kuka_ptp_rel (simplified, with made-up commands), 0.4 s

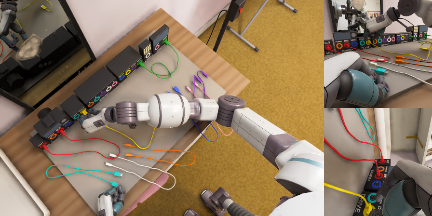R joints 64 19 -53 94 30 -43 -46, 827 116 83, 79 1 -61, 4 100 7, 10, tips 23 37 153, 24 79 155, 9 56 80. L joints 2 14 19 126 65 -65 -14, 484 238 -6, 14 -57 -81, -94 18 -29, 0, tips 48 -78 127, 30 -52 80, 8 -49 80. Torso joints 482. Base. Camera 374 84 1095, 22 -22 -95, -70 -71 0

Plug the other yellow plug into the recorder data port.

R: PTP_REL {A1 0.52, A2 5.77, A3 2.07, A4 9.65, A5 8.61, A6 -11.77, A7 4.03}
R: GRIP(13.9)
R: SET_middle({middle_x 0.0, middle_y -1.0, middle_z 5.8})
L: PTP_REL {A1 0.02, A2 -0.02, A3 -0.05, A4 0.04, A5 -0.11, A6 0.00, A7 0.06}
